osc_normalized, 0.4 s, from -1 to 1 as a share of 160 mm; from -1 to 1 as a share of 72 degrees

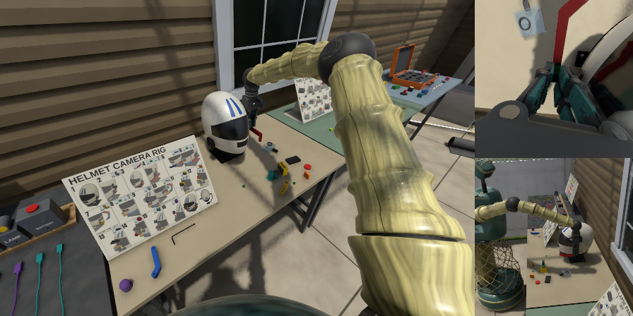R 973 -316 986, 1 -1 -100, -19 98 -1, 12. Base. Head -15 40. Camera 132 -22 1483, 74 -20 -64, -26 -97 0

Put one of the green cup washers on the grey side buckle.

[0.000, -0.005, -0.030, 0.000, 0.000, 0.000, 0.84, 0.000, 0.000, 0.000, 0.000, 0.000]
